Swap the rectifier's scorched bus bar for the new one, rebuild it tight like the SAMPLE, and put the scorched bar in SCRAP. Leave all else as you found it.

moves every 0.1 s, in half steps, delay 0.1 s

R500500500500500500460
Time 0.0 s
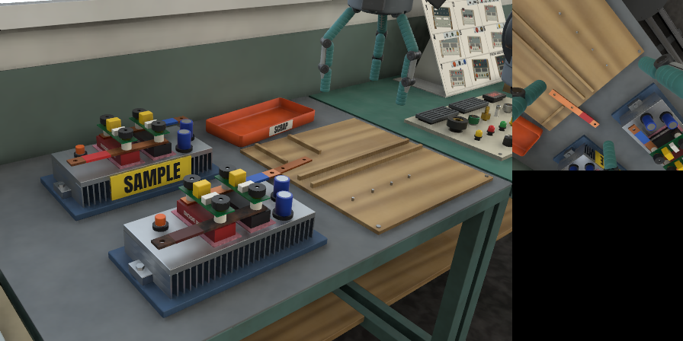C527 R550575471500600501563501422128e581468434

R488498492500504500460
R470496479500512500460
R449492464500522500460
R431488450500528500460
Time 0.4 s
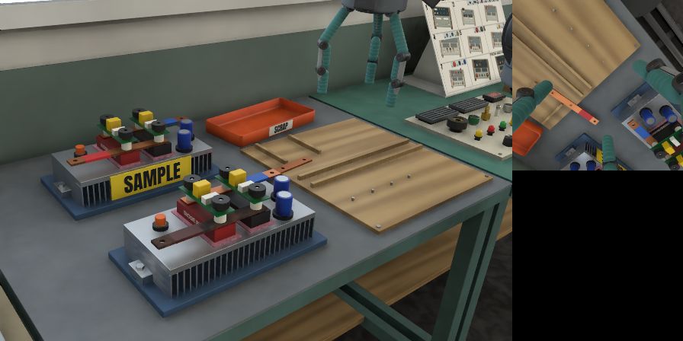C527 R546575468500600501558501418111e580468433

R422486443500532500460
R416486441500534500460
R416486441500536500460
R416486441498536501461
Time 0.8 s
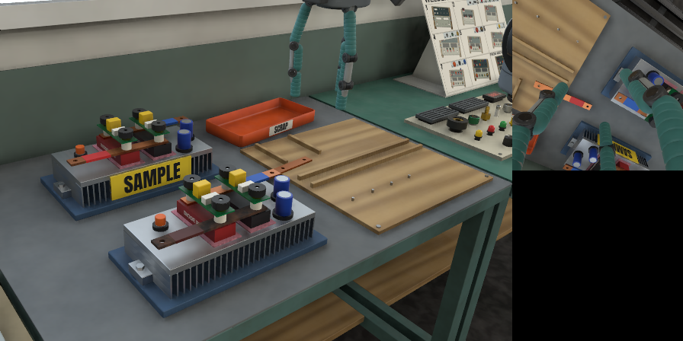C527 R528571456501600501536501407075e571469426

R416486441498534501500
R416486441500534500500
R416486441501536502500
R416488439501536502500
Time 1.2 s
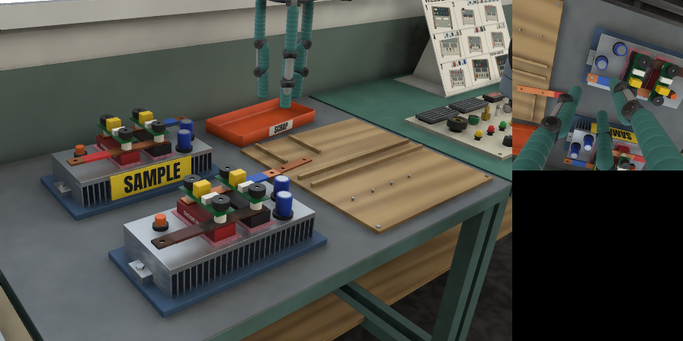C527 R510568444501600500510500400041e560472420

R416486441499534503500
R414486441499534503500
R417486442501534502500
R420488444501532502500
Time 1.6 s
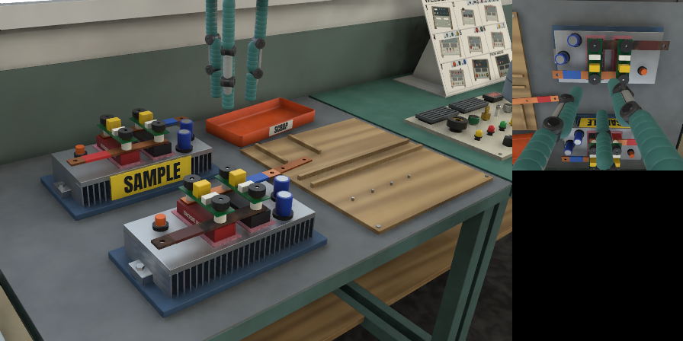C527 R492565431501600500483500401041e548479414

R432490454501528502500
R448492467499522503500
R469496480499512503500
hold
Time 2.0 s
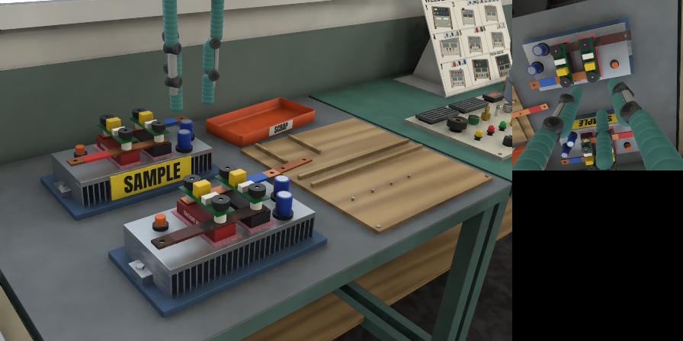C527 R478563422500600500464500407041e536487410

hold
hold
R500498500
hold
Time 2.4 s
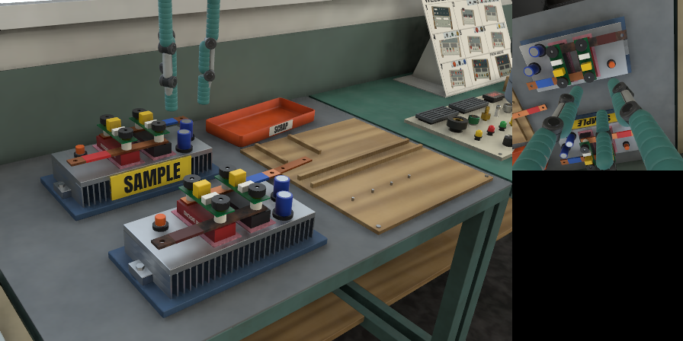C527 R478563422500600500464500407041e535488409

R501506502
R502526506
R503552514
R505576519
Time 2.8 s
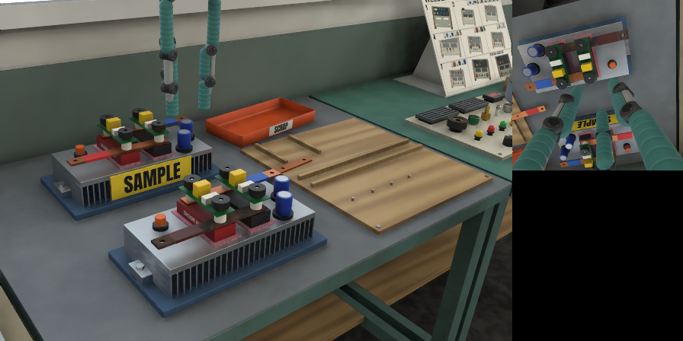C527 R478567422500600500464500407041e535488409

R505586519500502500500
R507576517
R504554511
R503526507
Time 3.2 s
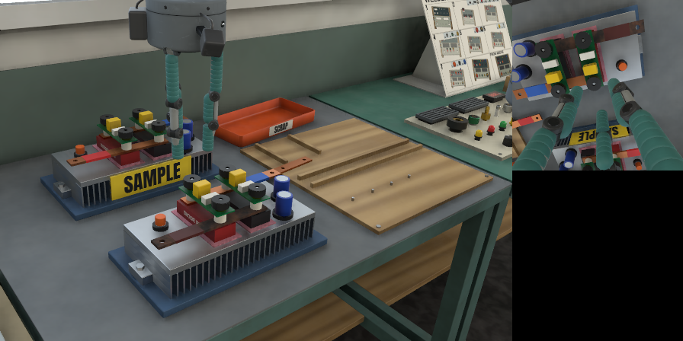C527 R479583426501600500463500407041e533491411

hold
hold
hold
R499526498
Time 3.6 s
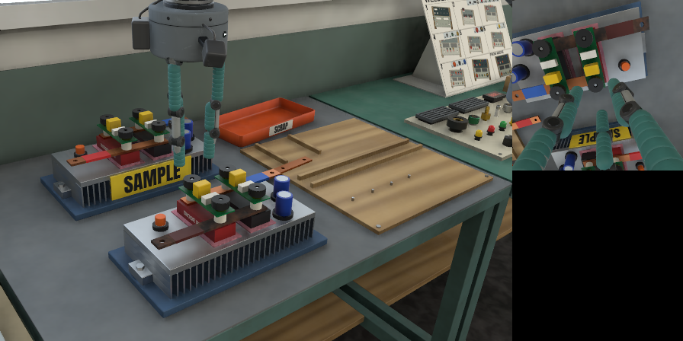C527 R480585427500600500463500407041e533492412

R499548498
R500550500
R500536500
R502518499
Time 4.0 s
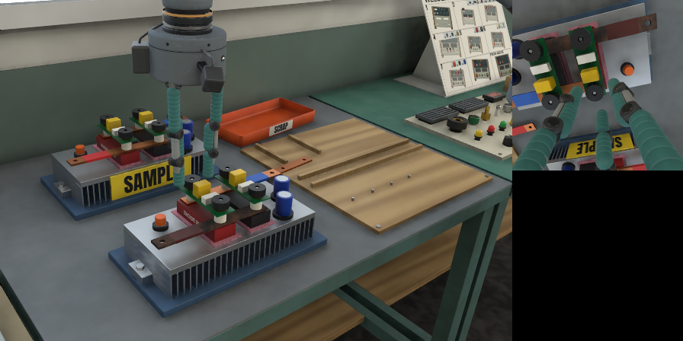C527 R479594427500600500463500407041e531495412

hold
hold
hold
R492502497
R485502495
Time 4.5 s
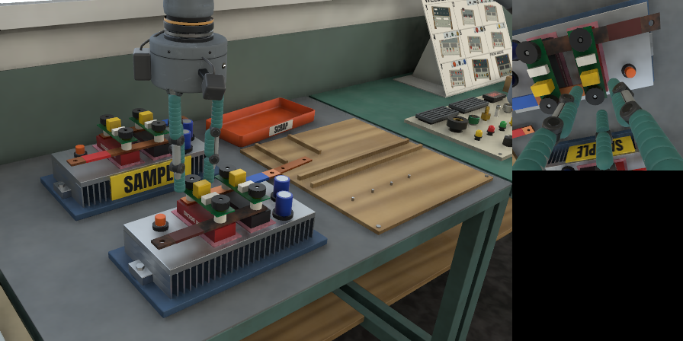C527 R480595426500600500464500407041e530496412

R483500507
R479500519
R468500523
R457500517
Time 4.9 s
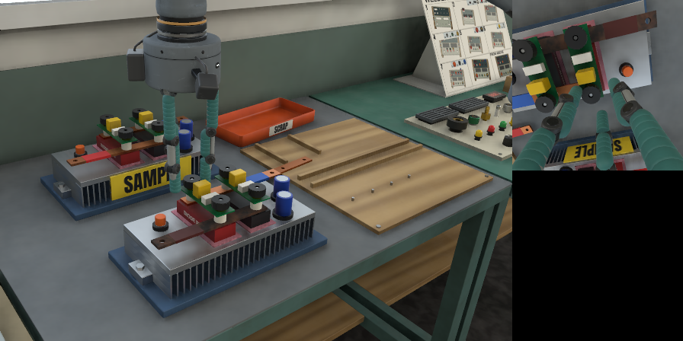C527 R478596427502600499463500407042e528499413

R452500499
R466502485
R491500506
R517500528
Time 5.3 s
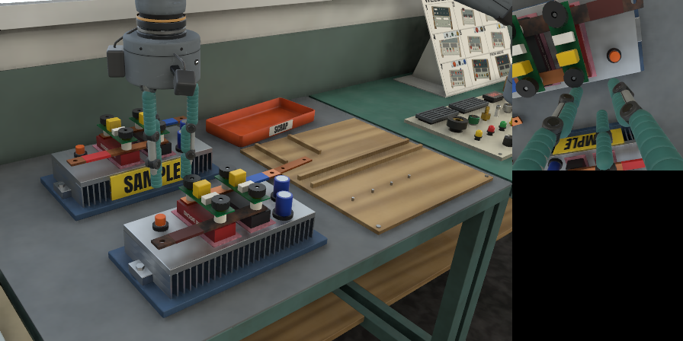C527 R470596429501600500464500407041e525505414

R543500511
R555498472
R533498457
R500498474
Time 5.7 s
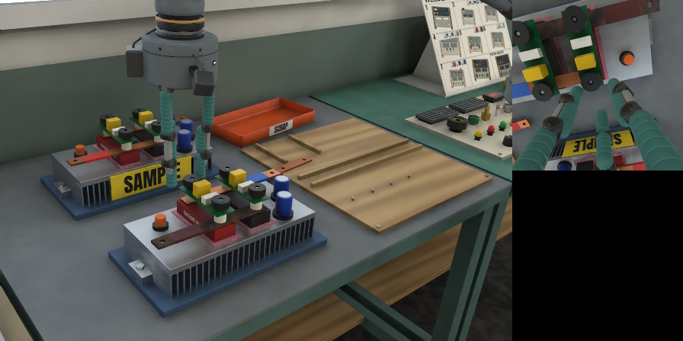C527 R478596429500600499464499407041e529498414

R484502504
R479502523
R468502523
R459502510
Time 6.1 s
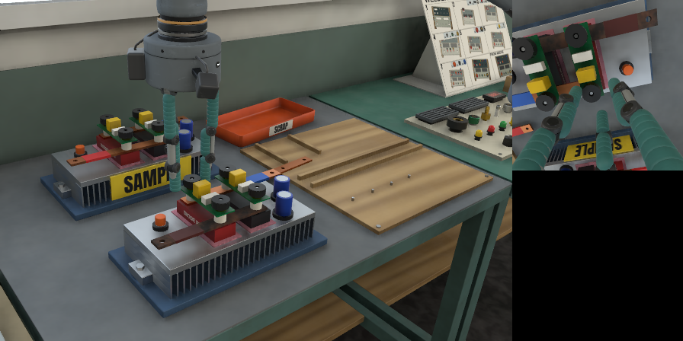C527 R478595428501600500463500407042e529499413

R460502492
R468502485
R491500506
R517500528
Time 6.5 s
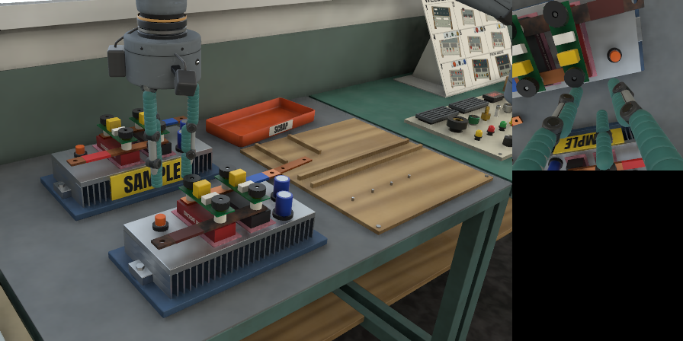C527 R470595429501600500464500407041e525505414

R543500511
R555500472
R533498457
R500498472
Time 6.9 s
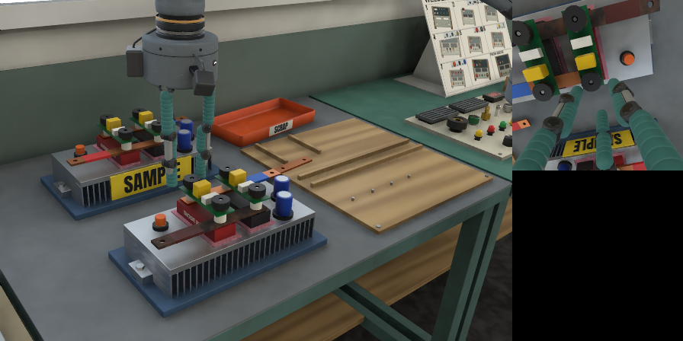C527 R478596429500600499464499407041e529498414

R484502504
R479502523
R468502523
R461502509
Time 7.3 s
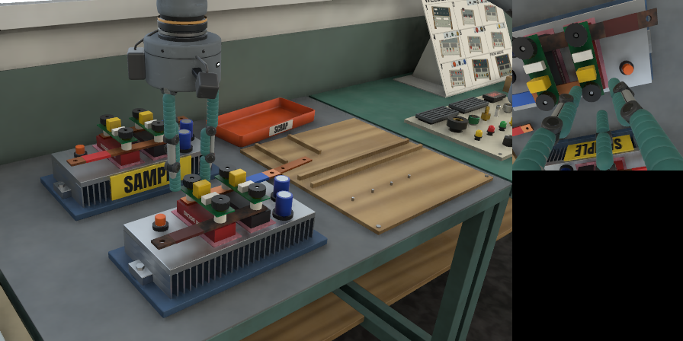C527 R478595428501600500463500407042e529499413

R460502492
R468502485
R491502506
R517502528
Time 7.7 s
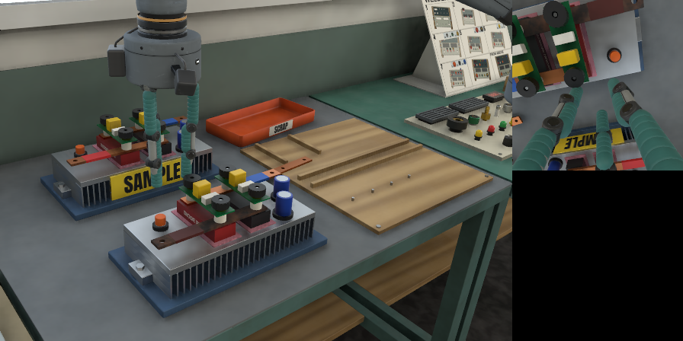C527 R470595429501600500464500407041e525505414

R543498511
R555498472
R533498457
R502500471
